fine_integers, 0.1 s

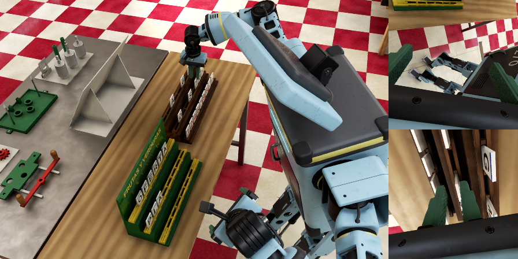R 280 -662 144, 0 1 -100, 89 -46 -1, 20. L 320 211 413, 3 -70 -71, -74 -49 46, 110. Base. Camera 448 701 1253, -7 -68 -73, -99 16 -4
28045,-66190,14411,-26754,-16309,-30,1991,32033,21057,41337,22076,-9633,4278,11000,0,0,0

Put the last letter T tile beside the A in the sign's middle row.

27398,-68151,13513,-26778,-16337,6,1991,32010,21075,41378,22076,-9639,4279,11000,-8,-13,-1
